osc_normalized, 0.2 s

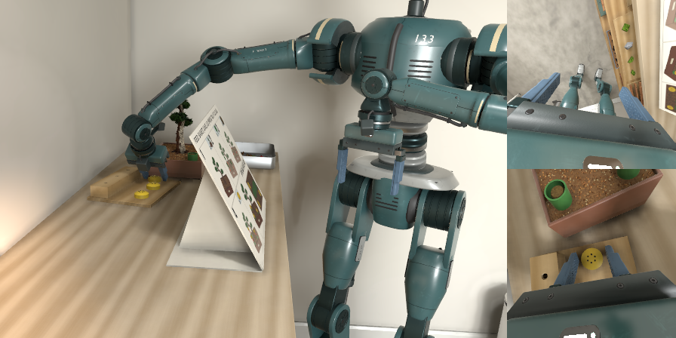R 330 -616 886, -56 -25 -79, -41 91 -1, 50. L 360 59 1019, 0 0 -100, 0 -100 0, 110. Base. Camera 1340 447 1317, -79 -55 -26, -58 81 5

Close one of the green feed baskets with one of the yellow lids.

[0.000, 0.000, 0.000, 0.000, 0.000, 0.000, 0.36, 0.000, 0.000, 0.000, 0.000, 0.000, 0.000, -1.00, 0.000, 0.000, 0.000]
